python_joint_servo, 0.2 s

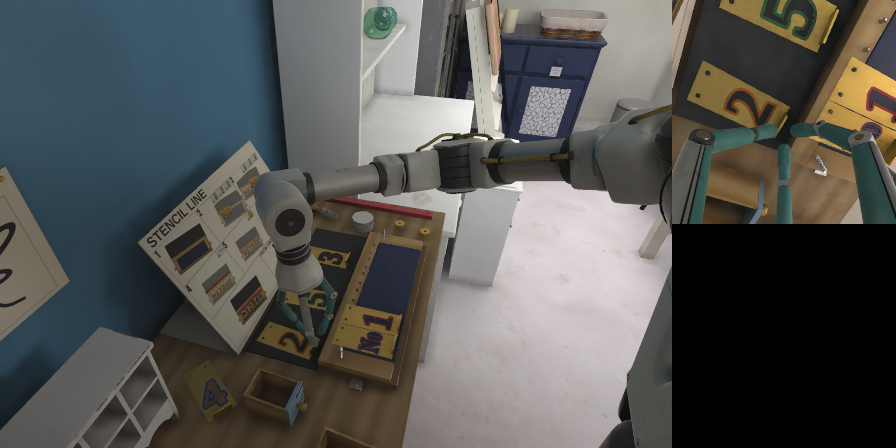R joints 59 33 -65 84 -112 98 45, 512 -117 48, -12 0 -99, -99 0 12, 18, tips 0 -15 200, 13 8 200, -13 8 200. Torso joints 411. Base. Camera 257 343 716, 32 -73 -60, -92 -39 -2
arm.servo_j([1.023, 0.580, -1.128, 1.473, -1.961, 1.718, 0.780])
arm.gripper.move(0.018)
arm.move_thumb(0.000, -0.015, 0.200)
arm.move_index(0.013, 0.008, 0.200)
arm.move_middle(-0.013, 0.008, 0.200)
torso.move(0.411)
base.move(0.000, 0.000, 0.000)

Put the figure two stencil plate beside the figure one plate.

arm.servo_j([1.002, 0.576, -1.139, 1.459, -1.981, 1.685, 0.773])
